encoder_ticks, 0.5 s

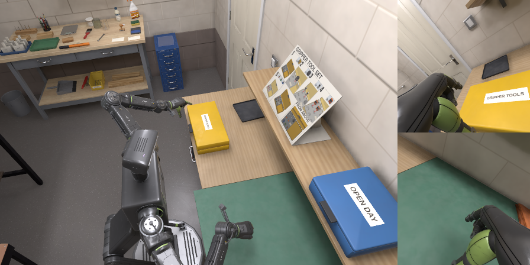R joints 82 70 -88 129 55 -60 71, 439 -212 131, 0 20 -98, 100 1 0, 65, tips 15 -8 124, 15 102 125, 6 43 74, -10 40 66, -21 39 60. L joints 42 138 -74 124 -1 -15 121, 294 605 236, 38 21 -90, -77 -47 -44, 67, tips 15 10 124, 15 -101 125, 6 -43 74, -10 -40 66, -22 -39 60. Torso joints 395. Base. Camera 207 -699 1397, 8 68 -73, 98 -18 -6
2978,2840,1044,3512,2669,1361,2856,65,15,-8,124,15,102,125,6,43,74,-10,40,66,-21,39,60,2522,3615,1210,3461,2032,1876,3424,67,15,10,124,15,-101,125,6,-43,74,-10,-40,66,-22,-39,60,395,0,0,2048

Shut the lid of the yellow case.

2978,2840,1044,3512,2669,1362,2855,71,15,-12,123,15,106,124,6,43,74,-10,40,66,-21,39,60,2434,3651,1286,3442,2084,1920,3430,72,15,13,123,15,-106,123,6,-44,74,-10,-40,66,-22,-39,59,395,0,0,2048
